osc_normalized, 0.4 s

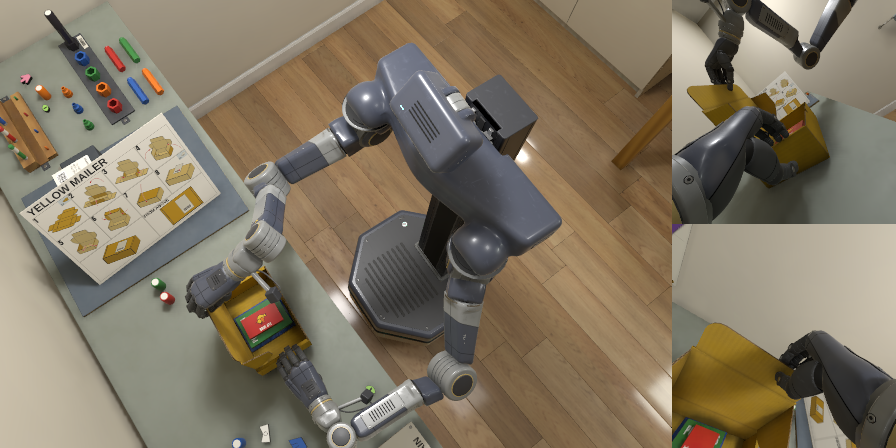R 640 -16 1147, 38 0 -93, 93 -1 38, 0, tips 16 41 122, 21 55 123, 4 56 123, -13 57 121, -27 61 109. L 531 153 947, 3 -66 -75, -2 75 -66, 41, tips 15 -19 124, 21 -74 125, 4 -76 125, -13 -75 121, -27 -77 110. Base. Camera 474 380 2372, -14 -32 -94, -85 53 -5

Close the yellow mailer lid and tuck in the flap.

[-0.090, -0.005, -0.012, -0.002, -0.323, -0.004, 1.00, 0.000, 0.000, 0.000, -0.003, -0.007, 0.001, 0.000, -0.007, 0.001, 0.000, 0.000, 0.000, 0.000, 0.000, 0.000, -0.002, 0.001, 0.002, 0.002, 0.004, -0.011, 0.47, 0.000, 0.000, 0.000, 0.000, 0.000, 0.000, 0.000, 0.007, 0.000, 0.000, 0.000, 0.000, 0.000, 0.000, 0.000, 0.000, 0.000, 0.000]
